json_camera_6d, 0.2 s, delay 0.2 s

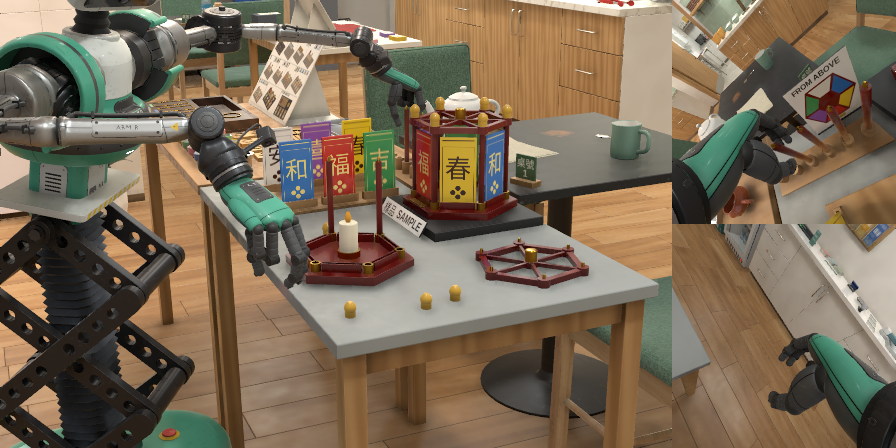R -84 67 1332, 4 95 30, 77 16 -62, 50, tips 15 14 124, 24 79 125, 6 80 125, -10 40 66, -22 39 59. L 170 -251 2296, 3 95 31, -94 13 -30, 24, tips 15 -27 124, 24 -66 126, 6 -66 125, -10 -40 66, -22 -39 59. Base. Camera 1398, -3 -95 -32
{"right": {"position": [-0.084, 0.067, 1.332], "rotation": [0.642, -0.258, 0.722, 0.766, 0.164, -0.622], "gripper": 0.050, "thumb": [0.015, 0.014, 0.124], "index": [0.024, 0.079, 0.125], "middle": [0.006, 0.080, 0.125], "ring": [-0.010, 0.040, 0.066], "little": [-0.022, 0.039, 0.059]}, "left": {"position": [0.170, -0.251, 2.296], "rotation": [0.328, 0.285, -0.901, -0.944, 0.131, -0.302], "gripper": 0.024, "thumb": [0.015, -0.027, 0.124], "index": [0.024, -0.066, 0.126], "middle": [0.006, -0.066, 0.125], "ring": [-0.010, -0.040, 0.066], "little": [-0.022, -0.039, 0.059]}, "base": [0.000, 0.000, 0.000]}

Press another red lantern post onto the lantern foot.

{"right": {"position": [-0.084, 0.068, 1.332], "rotation": [0.642, -0.259, 0.722, 0.766, 0.164, -0.622], "gripper": 0.051, "thumb": [0.015, 0.013, 0.124], "index": [0.024, 0.079, 0.125], "middle": [0.006, 0.080, 0.125], "ring": [-0.010, 0.040, 0.066], "little": [-0.021, 0.039, 0.059]}, "left": {"position": [0.171, -0.213, 2.308], "rotation": [0.328, 0.284, -0.901, -0.944, 0.134, -0.302], "gripper": 0.024, "thumb": [0.016, -0.028, 0.124], "index": [0.024, -0.066, 0.126], "middle": [0.006, -0.065, 0.125], "ring": [-0.010, -0.040, 0.066], "little": [-0.022, -0.039, 0.059]}, "base": [0.000, 0.000, 0.000]}
